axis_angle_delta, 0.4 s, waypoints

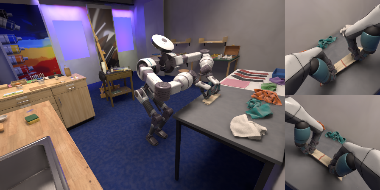R 618 84 838, 13 14 -98, 98 13 14, 0, tips 20 51 153, 31 61 155, 5 61 154. L 627 210 837, 9 -13 -99, -98 15 -11, 0, tips 20 -46 153, 30 -62 155, 6 -62 153. Base. Camera 1107 -1068 1407, -72 57 -41, 65 76 -8

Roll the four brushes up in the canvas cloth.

right position: -0.3 0.0 -0.2; gripper: 0.1; thumb: 0.3 1.8 -0.6; index: -0.2 -1.1 -0.4; middle: 0.1 -0.5 -0.3
left position: -0.2 0.0 -0.1; rotation: -0.17 0.99 0.01 0.7; thumb: 0.2 -0.8 -0.2; index: -0.1 0.7 -0.2; middle: 0.0 -0.1 0.0
